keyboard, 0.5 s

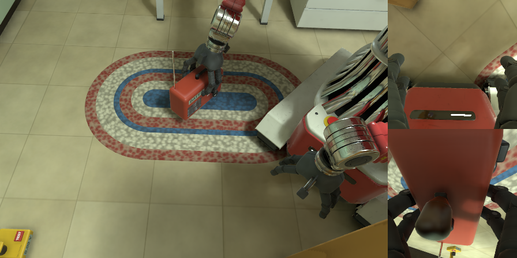R 33 722 627, -29 95 -14, 70 12 -70, 74, tips 19 -46 146, 18 44 146, -18 44 146, -18 -46 146. L 289 659 232, 0 100 0, -69 0 73, 126, tips 18 74 147, 18 -74 147, -18 -74 147, -18 74 147. Camera 865, 2 85 52, 100 -2 0

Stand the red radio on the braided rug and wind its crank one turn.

R> d16 f40 w21 x15
